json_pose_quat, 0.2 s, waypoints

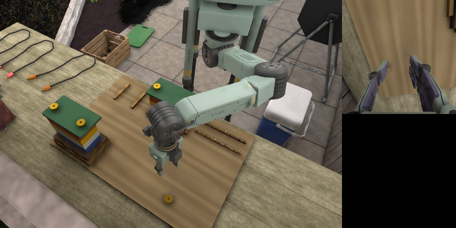R 759 -104 128, -1 0 -100, -86 52 1, 46. Base. Camera 1076 -22 824, -59 -13 -80, -21 98 0
{"arm": {"position": [0.759, -0.104, 0.128], "rotation": [0.004, 0.491, -0.871, -0.002], "gripper": 0.046}, "base": [0.000, 0.000, 0.000]}

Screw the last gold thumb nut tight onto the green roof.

{"arm": {"position": [0.801, -0.097, 0.096], "rotation": [0.000, 0.642, -0.767, 0.000]}}
